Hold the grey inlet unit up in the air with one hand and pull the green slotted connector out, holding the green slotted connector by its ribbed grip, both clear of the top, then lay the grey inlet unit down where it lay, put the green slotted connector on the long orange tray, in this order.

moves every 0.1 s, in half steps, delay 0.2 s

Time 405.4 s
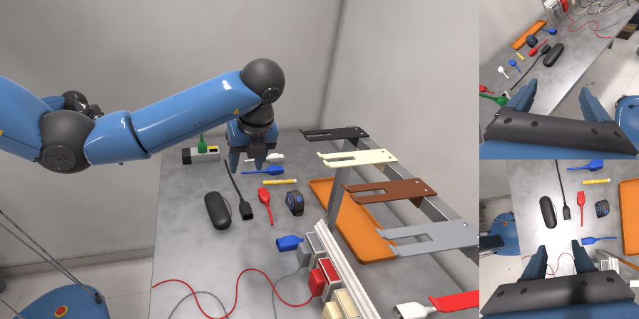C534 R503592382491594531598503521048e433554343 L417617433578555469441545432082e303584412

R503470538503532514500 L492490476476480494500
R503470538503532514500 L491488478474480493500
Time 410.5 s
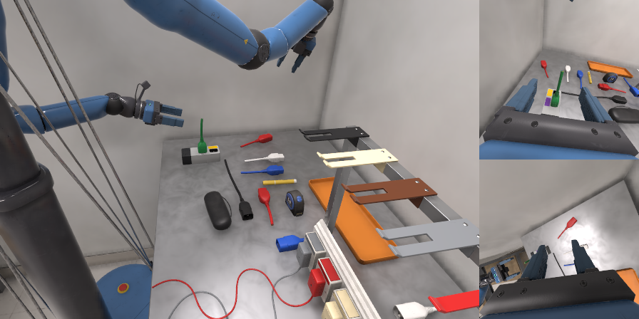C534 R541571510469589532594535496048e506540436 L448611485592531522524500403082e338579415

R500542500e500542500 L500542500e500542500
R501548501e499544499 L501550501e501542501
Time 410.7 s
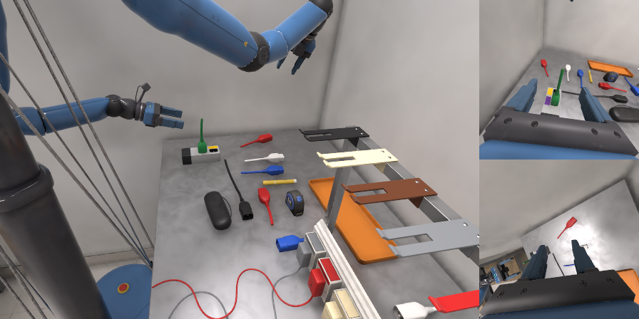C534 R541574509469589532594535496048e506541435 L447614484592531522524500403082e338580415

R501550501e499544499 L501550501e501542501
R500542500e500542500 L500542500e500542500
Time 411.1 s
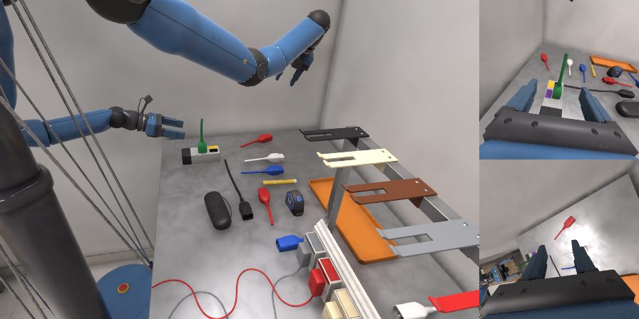C534 R541585510468589532594535496048e505551435 L448625485592531522524500403082e339590415

R500538500e500540500 L500538500e500540500
R500538500e500540500 L500538500e500540500
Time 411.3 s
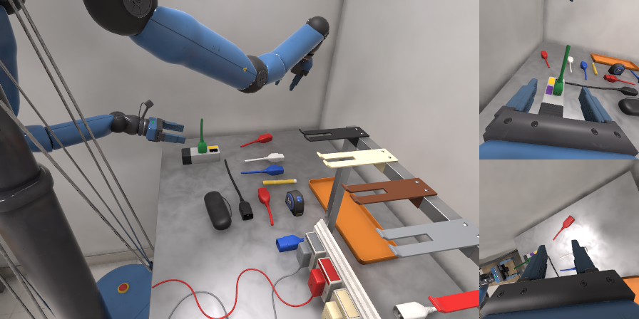C534 R541589509468589532594535496048e505555435 L447629484592531522524500403082e338594415

R500538500e500540500 L500538500e500540500
R500538500e500540500 L500538500e500540500
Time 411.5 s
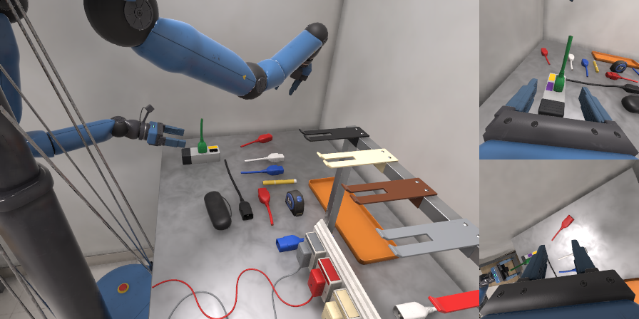C534 R541594509469589532594535496048e505560435 L447633484593531522524500403082e338599415

R500530500e501536501 L500530500e499540499
R500516500e501526501 L500518500e499530499
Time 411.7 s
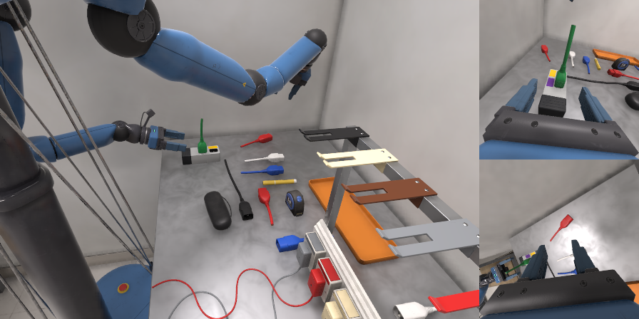C534 R541598509469589532594535496048e505564435 L448638485592531522524500403082e338603415

hold
L499500499
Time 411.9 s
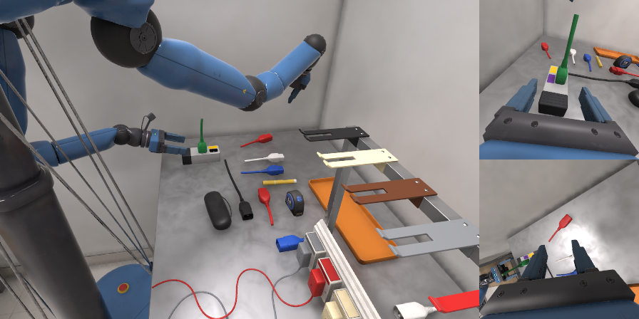C534 R541601510469589532594535496048e505568435 L448641485592531522524500403082e338608415

hold
R499502499
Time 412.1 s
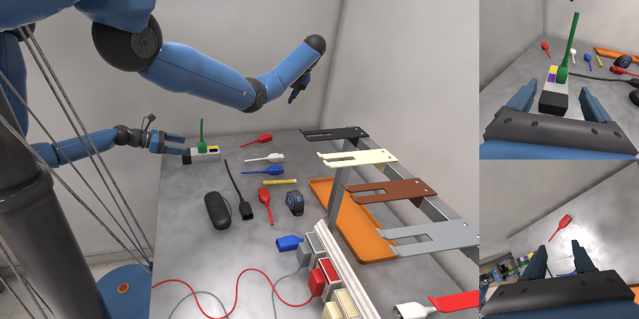C534 R541601510469589532594534496048e506570436 L448641485593531522524500403082e338609415

hold
L507502504500502500500
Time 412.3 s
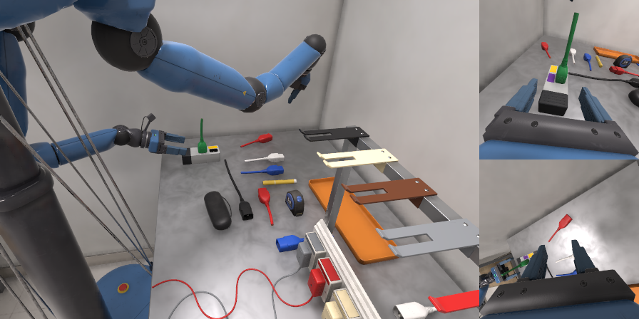C534 R541601510469589532594535496048e506570436 L447641484592531522524500403082e338609415

L523508510500504500500
L542514514500506500500
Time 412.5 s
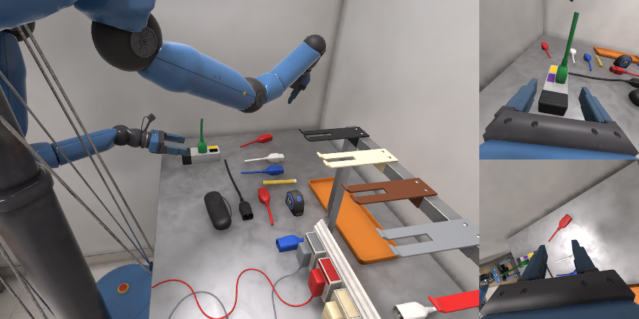C534 R541601509469589532594535496048e506570435 L448641485593531522523500403082e338609415

L559518516500506500500
L563520514
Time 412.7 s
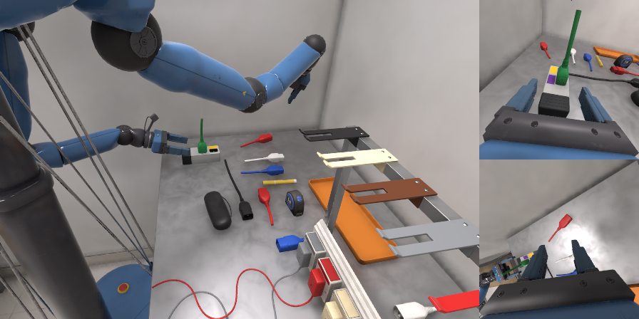C534 R541601509469589532594535496048e506570436 L451642486593531521522500402082e340610417

L551518512
L534512507
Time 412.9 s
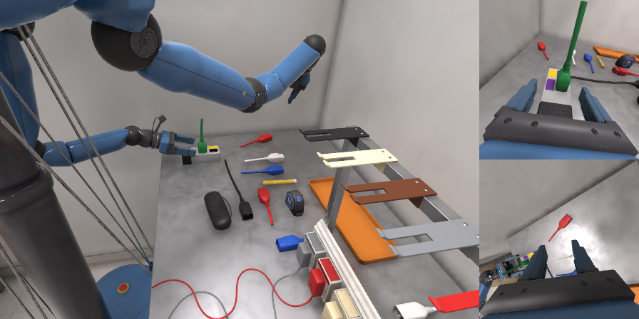C534 R541601509469589532594534496048e506570435 L458644488593530519520500402082e344612422

L520506502
L508502500
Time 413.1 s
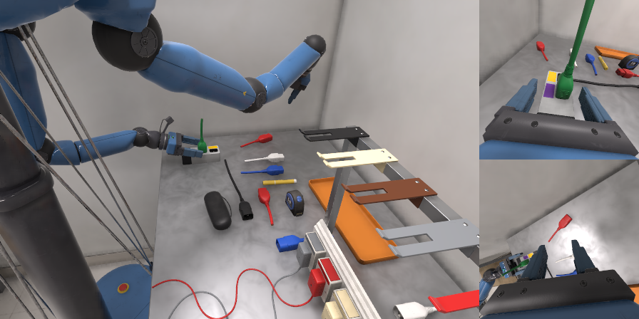C534 R541601510469589532594535496048e506570436 L463646489593531519520500402082e348613427

L503500500
hold
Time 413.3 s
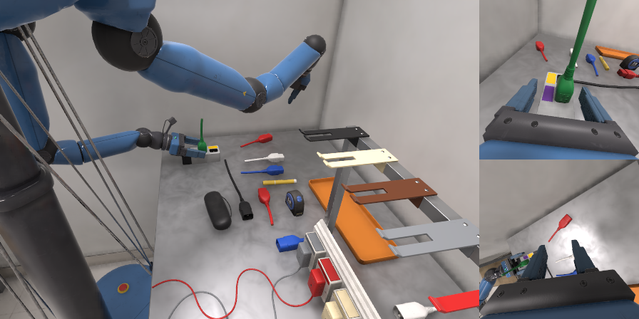C534 R541601510469589532594535496048e506570436 L465647489593531519520500402082e349613428

hold
L500500500500500500460
L500500500500500500460
L500498500500500500460
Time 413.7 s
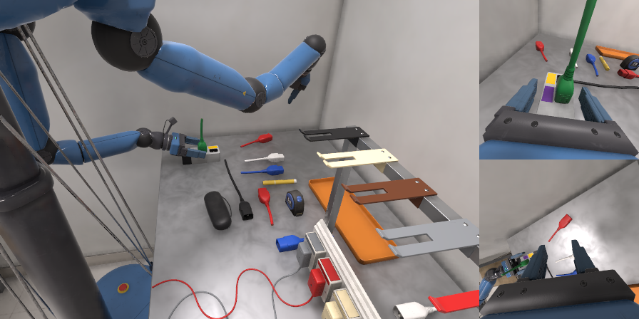C534 R541601510469589532594535496048e506570435 L465647489593531519520500402082e350613429

L500498500500500500460
L500500500500500500460
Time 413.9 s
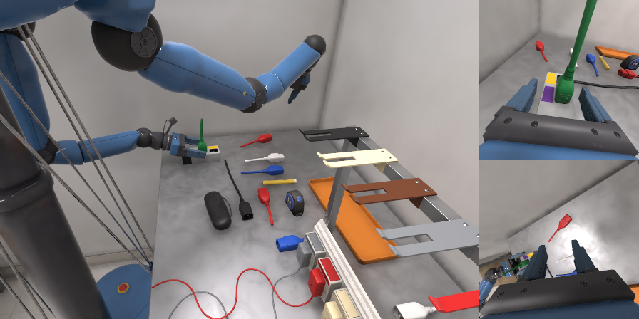C534 R541601510469589532594535496048e506570435 L465647489593531519520500402077e350613429

L500500500500500500490
L500500500500500500490
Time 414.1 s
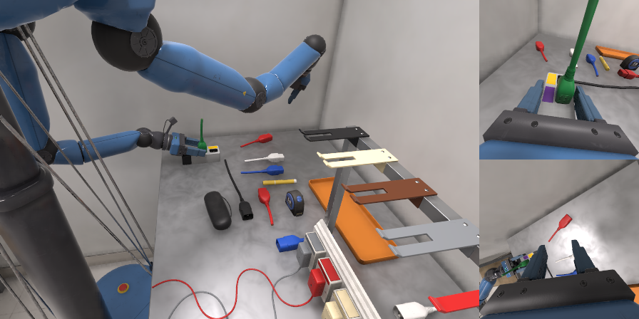C534 R541601510469589532594535496048e506570435 L465647489593531519520500402060e350613429

L500500500500500500490
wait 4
R499502501 L499492499
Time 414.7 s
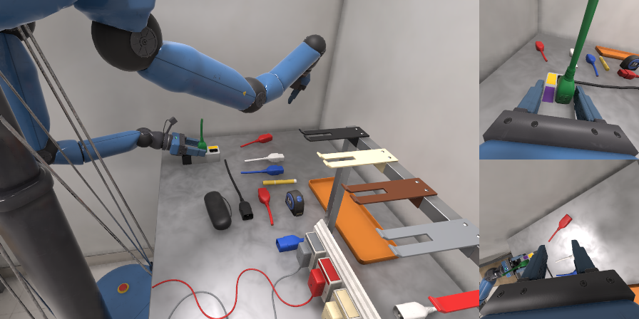C534 R541601509469589532594535496048e506570435 L465647489593531518519500402060e350613429

R497504503 L500480500
R495508506 L507456507503502500500
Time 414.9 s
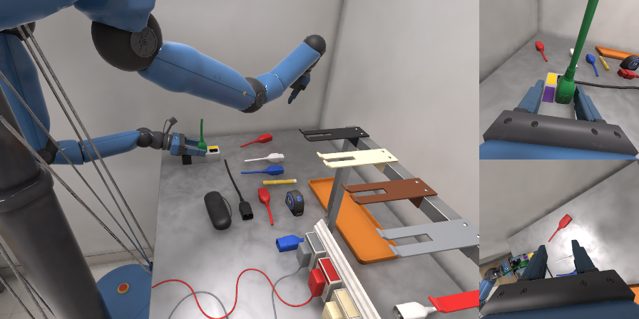C534 R541601510469589532594535496048e506570435 L465647489593531518519500402060e350613429

R493510510 L516438515507504501500
R495508512 L537438537516506501500
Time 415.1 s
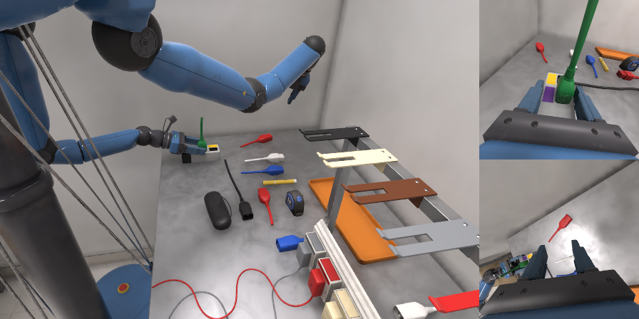C534 R541602510468589532594535496048e505570436 L465644489593531518519500402060e349613428

R496506510 L558450555524510500500
R498506509501500499500 L572462563528512502500
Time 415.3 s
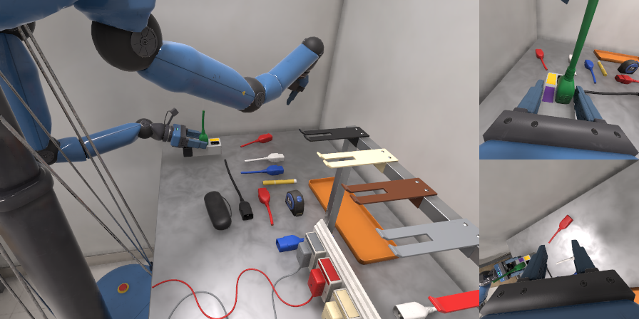C534 R540603511468589532594535496048e505570436 L468637492593531518517504402060e351614429

R498506509 L578470563530510503500
R496506507 L579476559530510506500
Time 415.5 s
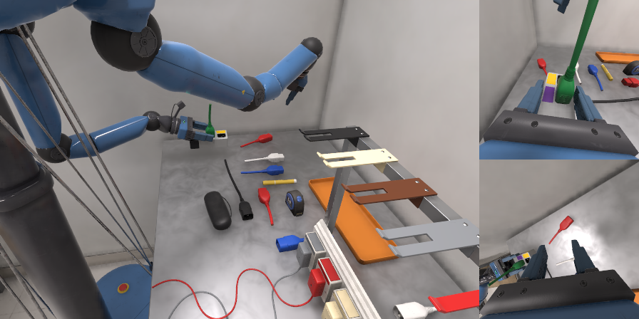C534 R540604512469589532594534496048e505569437 L475632499594529517513514402060e357614435

R497504506 L582480553531510507500
R497502506501500501500 L584482547533510508500
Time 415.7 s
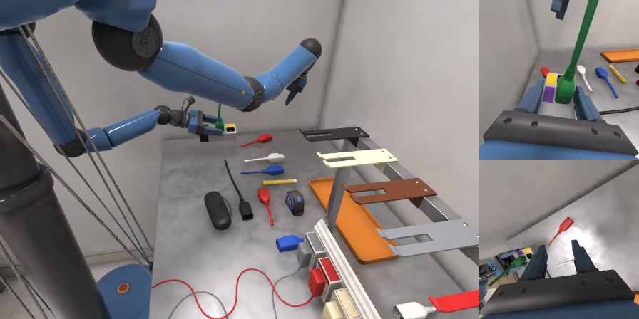C534 R539605514469589533594534496048e504570437 L484630506594529516509525404060e366614442

R496504507 L587484541533510511500
R496506504 L588490534532510513500
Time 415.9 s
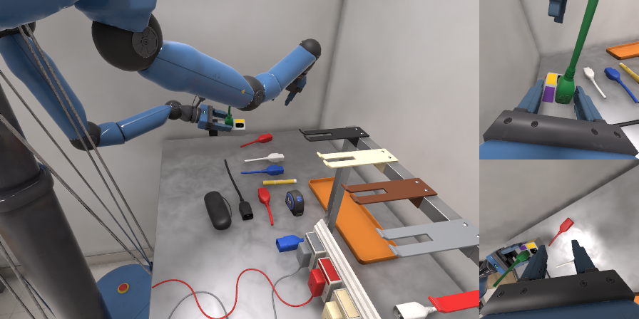C534 R539605514469589533594534496048e504569437 L494628512594530516504537407060e375612449

R496508504 L585492529530508514500
R496510502 L580494522530508517500
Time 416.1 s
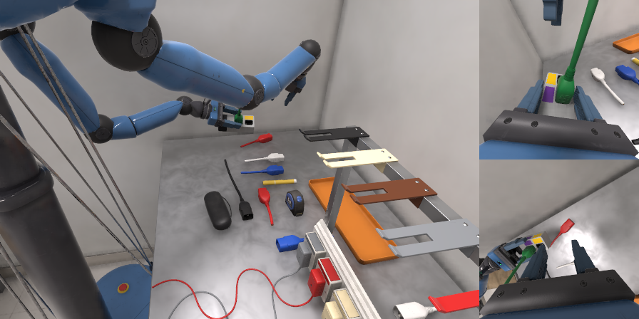C534 R539606515468589533594535496048e504569438 L504626516593532516498548412060e384608456

R496510502 L577496516530508517500
R494510500 L571498514530508517500
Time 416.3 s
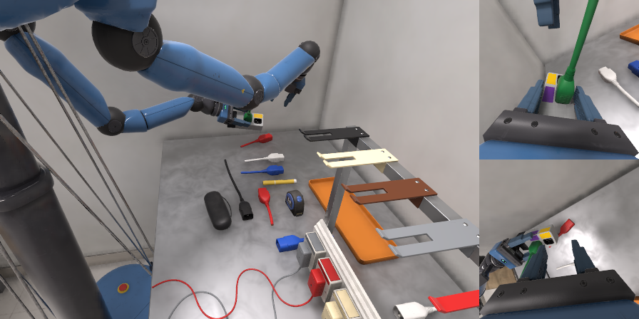C534 R539607516468589533594535496048e504569438 L513626519592536517493558419060e392604461

R496512499 L561498513530508517500
R496514499499500499500 L553498510530508517500
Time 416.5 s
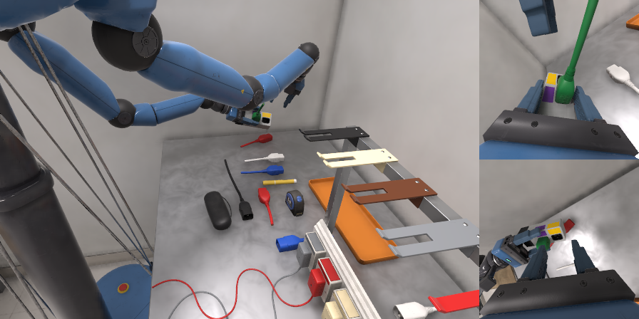C534 R538608516468589533594535496048e504569438 L522626521590539518486566426060e401599465

R494514497 L544498508528510517500
R494512497499500501500 L531498504522508515500
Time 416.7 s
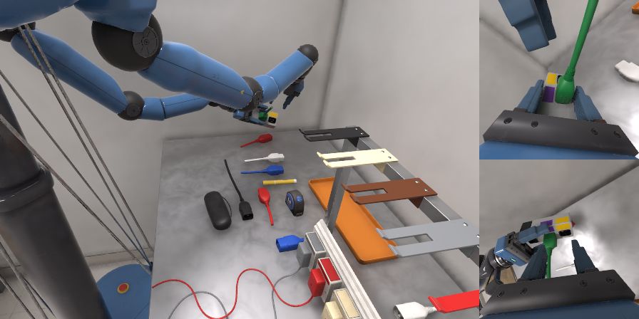C534 R538610516469589533594535496048e503570438 L528626523588543520479573435060e408593468

R497510497 L520496502517506511500
L510498501
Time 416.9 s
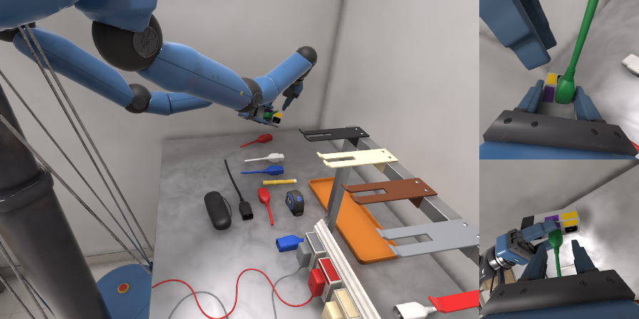C534 R537612516469589532594534496048e503571438 L533625524586547521472577443060e414587470

hold
R499498499
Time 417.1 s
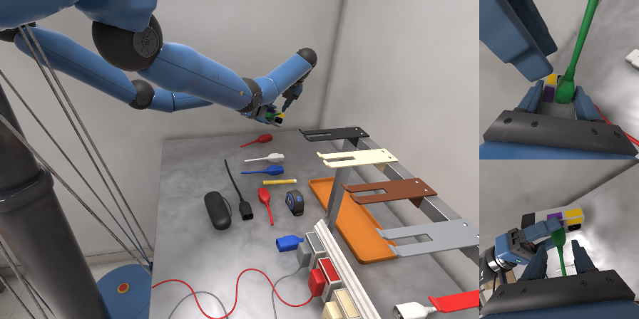C534 R537613515468589532594535496048e503571438 L535625524585548522469579448060e417584471

hold
hold
L499496499
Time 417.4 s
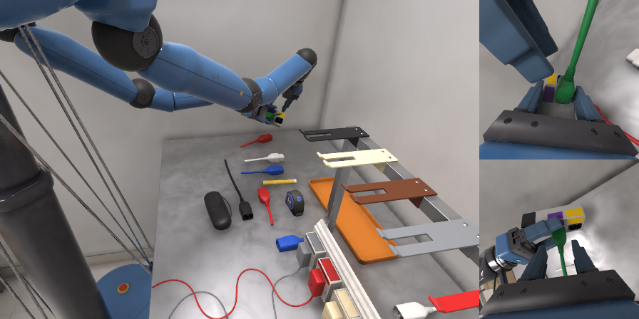C534 R537613515468589532594535496048e503571437 L535626524585548522468579448060e418583471

R499498499
L499498499503500500500
hold
R499498499
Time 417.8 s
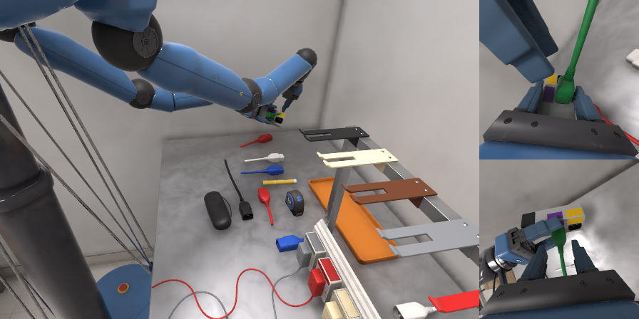C534 R537613515468589532594535496048e503571437 L535626524585548522468579448060e417583471

L500496500500500500500
hold
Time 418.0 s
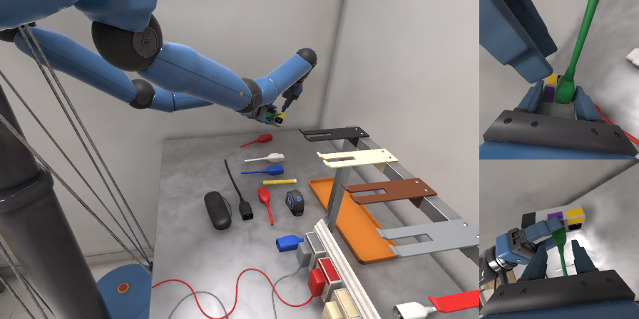C534 R537613515468589532594535496048e503571437 L535626524585548523468580448060e417584471

R496506502
R492520506
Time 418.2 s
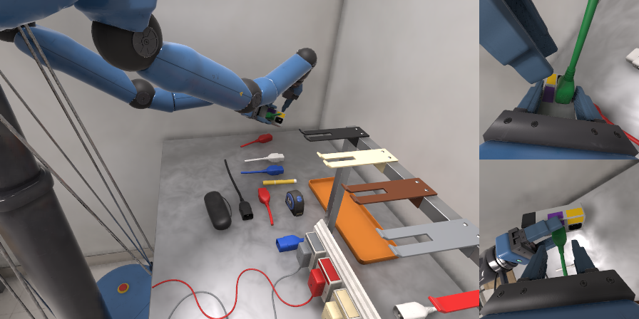C534 R537613515468589532594535496048e503571437 L535626524585548523468580448060e417583471

R486534509
R482546514501500499500
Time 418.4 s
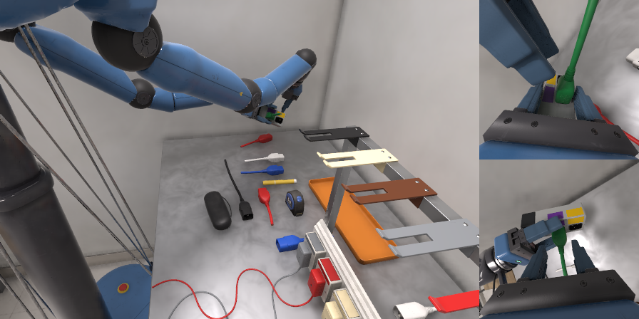C534 R536614516468589532594535496048e502571437 L535626524585548523468579448060e418583471

R482546516
R485536513
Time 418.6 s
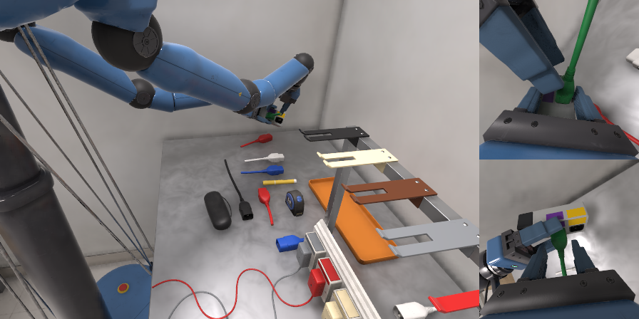C534 R535618517468589532594535496048e502572438 L535626524585548523468579448060e418583471

R492522509
R495512506 L499498499
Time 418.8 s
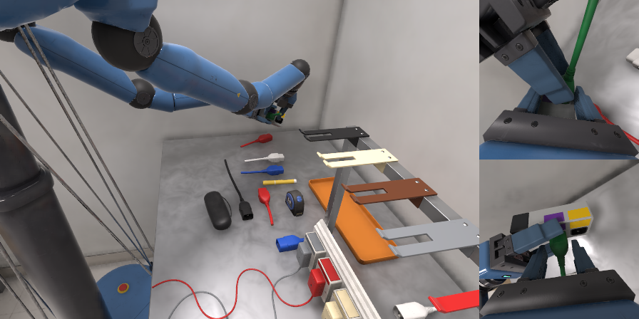C534 R533624519468589533594535496048e500572438 L535626524585548523468579448060e418583471

R497504503
hold
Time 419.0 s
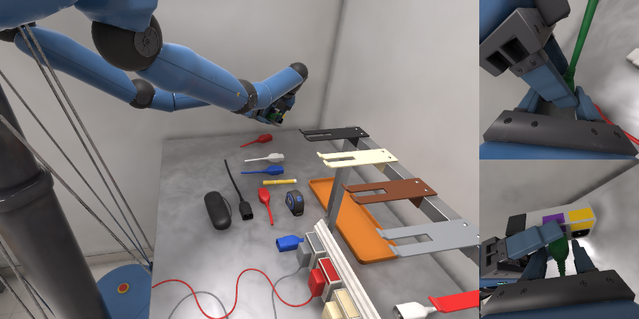C534 R532626520468589533594535496048e500572439 L535626524585548523468579448060e418583471

hold
R499498499500500500460
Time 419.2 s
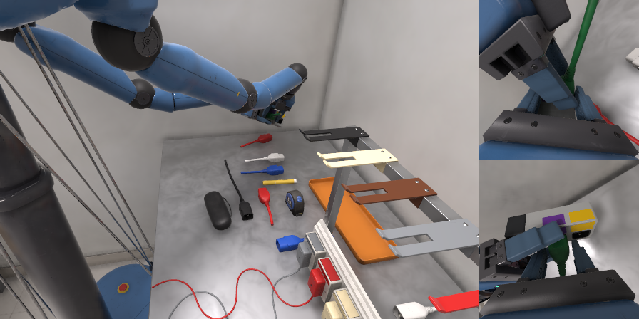C534 R532626520469589533594534496048e500572439 L535626524585548523468579448060e417583471

R499500499500500500460
R499500499500500500460
hold
R499498499500500500460
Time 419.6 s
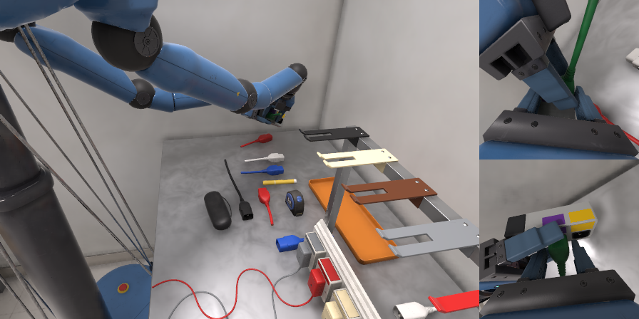C534 R532627520469589533594535496048e500572439 L535626524585548523468579448060e417583471

hold
hold
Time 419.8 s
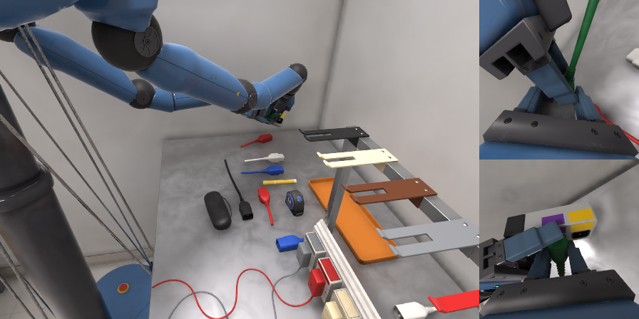C534 R532627520469589533594535496034e500572439 L535626524585548523468579448060e417583471

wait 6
R500494494
R499492489
R499492486
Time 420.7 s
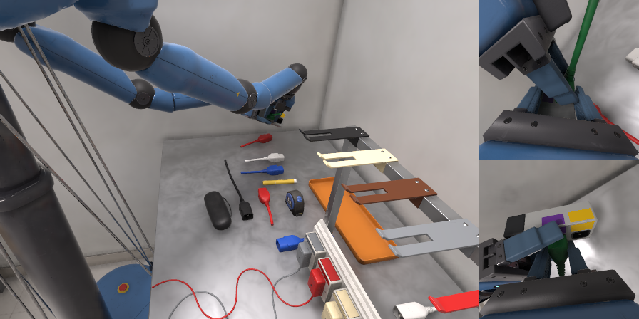C534 R532627520469589533594534496034e500572439 L535626524585548523468579448060e417584471

R501490484
R501488482
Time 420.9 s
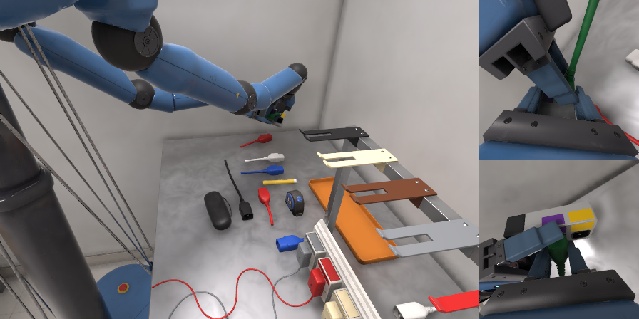C534 R532626519469589533594534496034e499573438 L535625524585548522468579448060e417584470

R502488480
R500486479
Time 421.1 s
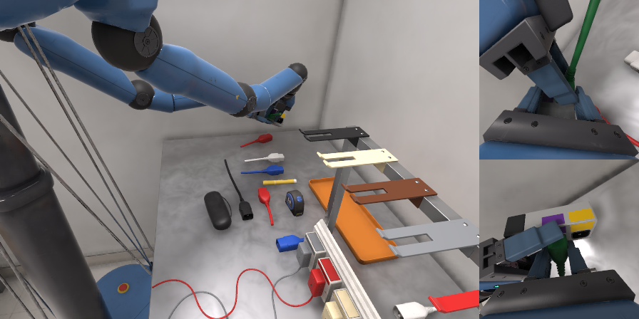C534 R532626519469589533594534495034e499574438 L535625523585548522468579448060e417584470

R500486479
R502486477
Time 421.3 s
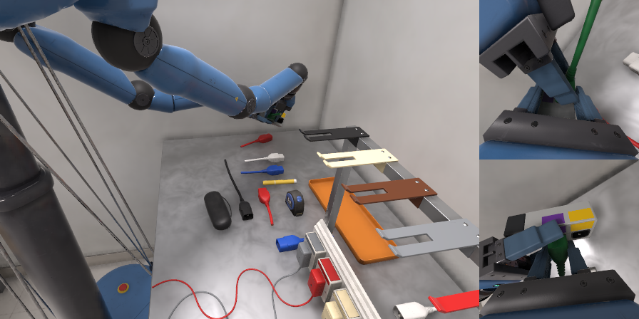C534 R532625518470589534594534495034e499575437 L535624522585548521468579448060e417584470

R502486480
R501490487
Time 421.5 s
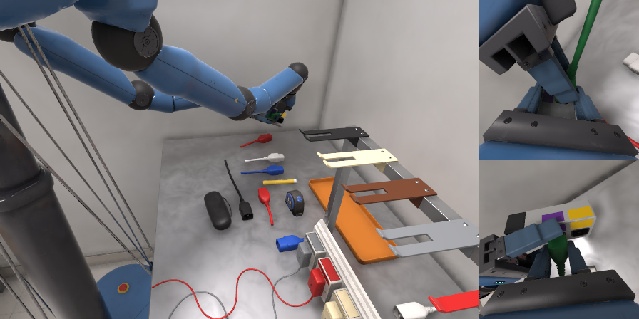C534 R533625517470589534594534495034e499576436 L535625523585548522468579448060e417584470

R501494490
R502492489
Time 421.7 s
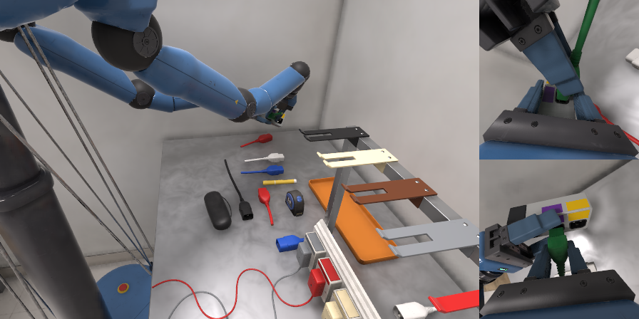C534 R533623514469589533594534496034e499577435 L535626524585548523468580448060e417583471

R501492487
hold
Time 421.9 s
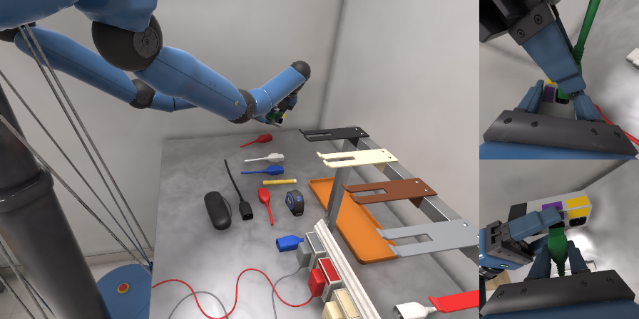C534 R533623513469589533594535496034e499578434 L535626524585548523468580448060e418583471

hold
hold
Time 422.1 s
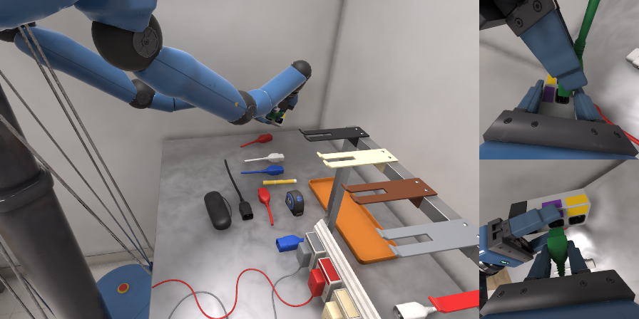C534 R533622512469589533594535496034e499579434 L535626524585548523468580448060e418583471

R502490491 L491498498496498496500
R506482481 L481498497488494492500
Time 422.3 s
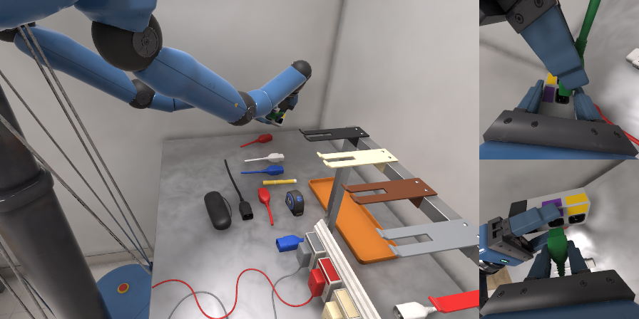C534 R533622512468589533594535496034e499579433 L535626524585548523468580448060e417583471

R513480468503500500500 L471498496481492488500
R520482461504500498500 L460498493475492486500
